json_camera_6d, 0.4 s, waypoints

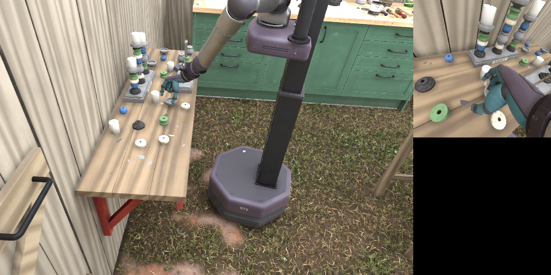R -185 -191 1384, -35 87 36, -69 -50 53, 46, tips 15 5 124, 15 88 125, 6 44 74, -10 40 66, -21 39 60. Base. Camera 1625, 6 -77 -64
{"arm": {"position": [-0.185, -0.191, 1.384], "rotation": [-0.640, 0.062, -0.766, -0.685, -0.497, 0.532], "gripper": 0.046, "thumb": [0.015, 0.005, 0.124], "index": [0.015, 0.088, 0.125], "middle": [0.006, 0.044, 0.074], "ring": [-0.010, 0.040, 0.066], "little": [-0.021, 0.039, 0.060]}, "base": [0.000, 0.000, 0.000]}

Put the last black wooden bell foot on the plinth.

{"arm": {"position": [-0.297, -0.093, 1.298], "rotation": [-0.450, 0.168, -0.877, -0.853, -0.372, 0.367], "gripper": 0.046, "thumb": [0.015, 0.005, 0.124], "index": [0.015, 0.088, 0.125], "middle": [0.006, 0.044, 0.074], "ring": [-0.010, 0.040, 0.066], "little": [-0.021, 0.039, 0.060]}, "base": [0.000, 0.000, 0.000]}
